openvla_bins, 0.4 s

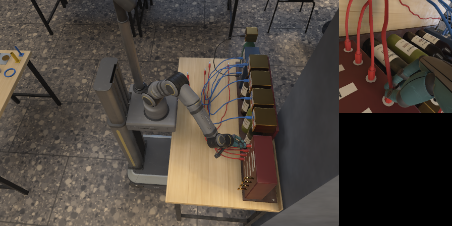R 378 166 1320, 86 47 20, 11 -55 83, 0, tips 13 34 103, 20 44 106, 4 34 100. Base. Camera 1476, -5 -52 -85

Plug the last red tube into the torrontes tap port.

118 127 129 128 128 128 0 128 132 126 127 124 126 128 126 128 128 128 128
